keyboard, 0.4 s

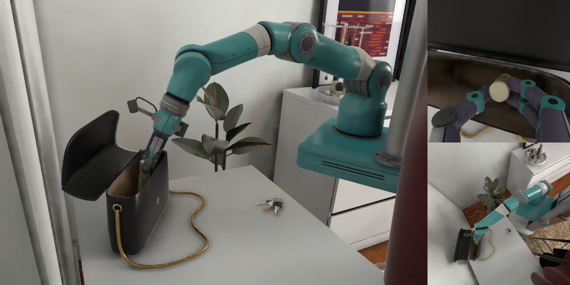R -132 327 645, -41 89 -22, -7 21 98, 13, tips 0 -14 121, 10 15 123, -10 13 123. Camera 449, 1 39 92, 100 -3 0

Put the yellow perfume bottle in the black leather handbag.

> a1 f12 w2 q1 x13
